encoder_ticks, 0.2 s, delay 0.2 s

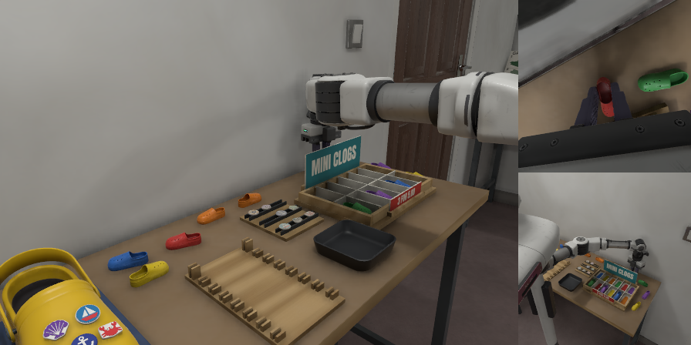R joints 23 86 90 51 -87 -87 -40, 683 -513 36, 0 0 -100, -58 -82 1, 21. Torso joints 623. Base. Camera 403 515 385, 40 -85 -33, -91 -41 -3
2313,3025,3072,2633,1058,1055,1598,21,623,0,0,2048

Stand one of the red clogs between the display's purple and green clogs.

2293,3087,3054,2673,1020,1003,1572,0,622,0,0,2048
